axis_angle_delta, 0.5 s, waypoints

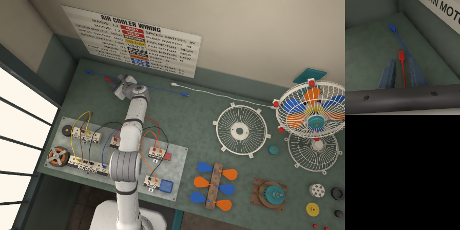R 716 280 52, 34 77 -53, 92 -39 2, 22. Base. Camera 294 -116 1255, 26 6 -96, 24 -97 0

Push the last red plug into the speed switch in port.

position: 0.1 0.4 -1.0; rotation: 0.64 0.72 -0.29 1.3
base: 0.0 0.0 0.0
